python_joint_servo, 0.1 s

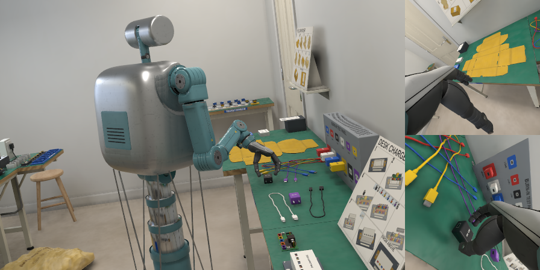R joints 0 7 -15 112 -39 -105 46, 329 -317 837, -33 -27 -91, 64 -76 0, 53, tips 15 13 124, 24 81 125, 6 81 125. L joints 14 6 -19 143 -4 -115 18, 375 165 1015, 0 0 -100, -100 0 0, 96, tips 15 12 123, 21 -106 124, 4 -106 125. Torso joints 378. Base. Camera -1151 -1555 1424, 67 72 -20, 70 -69 -15
right.servo_j([-0.008, 0.128, -0.260, 1.948, -0.685, -1.835, 0.803])
right.gripper.move(0.053)
right.move_thumb(0.015, 0.013, 0.124)
right.move_index(0.024, 0.081, 0.125)
right.move_middle(0.006, 0.081, 0.125)
left.servo_j([0.245, 0.101, -0.327, 2.491, -0.069, -2.007, 0.306])
left.gripper.move(0.096)
left.move_thumb(0.015, 0.012, 0.123)
left.move_index(0.021, -0.106, 0.124)
left.move_middle(0.004, -0.106, 0.125)
torso.move(0.378)
base.move(0.000, 0.000, 0.000)

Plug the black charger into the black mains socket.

right.servo_j([-0.012, 0.123, -0.259, 1.897, -0.684, -1.793, 0.834])
right.gripper.move(0.045)
right.move_thumb(0.015, 0.017, 0.124)
right.move_index(0.024, 0.076, 0.125)
right.move_middle(0.006, 0.076, 0.125)
